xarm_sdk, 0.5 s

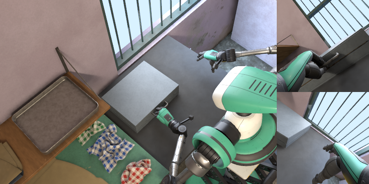R 470 -282 165, 17 6 -98, 99 1 17, 96, tips 15 -12 123, 21 105 124, 4 107 125, -13 107 122, -28 104 102. L 498 106 59, 71 -4 -70, -70 3 -71, 0, tips 17 -45 122, 25 -52 125, 7 -44 123, -11 -43 56, -22 -42 51. Base. Camera -221 751 1751, 45 -33 -83, -70 -71 -10
right.set_servo_cartesian([470.0, -282.0, 165.3, 170.3, -3.1, 91.1])
right.set_gripper_position(850)
right.move_thumb(15.2, -12.3, 123.0)
right.move_index(21.4, 105.5, 124.3)
right.move_middle(4.2, 106.6, 125.0)
right.move_ring(-12.7, 107.1, 121.8)
right.move_little(-28.3, 104.4, 102.2)
left.set_servo_cartesian([498.0, 105.8, 59.0, -134.6, -0.3, -93.1])
left.set_gripper_position(0)
left.move_thumb(17.3, -45.4, 122.5)
left.move_index(24.7, -51.7, 125.1)
left.move_middle(6.7, -44.4, 122.5)
left.move_ring(-10.6, -43.1, 56.1)
left.move_little(-22.3, -42.0, 51.0)
base.move(0.0, 0.0, 0.0)

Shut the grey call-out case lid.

right.set_servo_cartesian([470.2, -281.9, 165.5, 170.3, -3.1, 91.1])
right.move_thumb(15.1, -12.5, 123.5)
right.move_index(21.8, 105.9, 123.8)
right.move_middle(4.3, 106.6, 124.9)
right.move_ring(-12.0, 106.3, 121.6)
right.move_little(-27.7, 104.7, 102.3)
left.set_servo_cartesian([498.4, 105.8, 54.0, -134.7, -0.3, -93.1])
left.move_thumb(17.7, -65.3, 112.9)
left.move_index(20.4, -41.2, 120.1)
left.move_middle(4.6, -37.8, 118.6)
left.move_ring(-10.8, -43.2, 55.9)
left.move_little(-21.9, -42.0, 50.9)
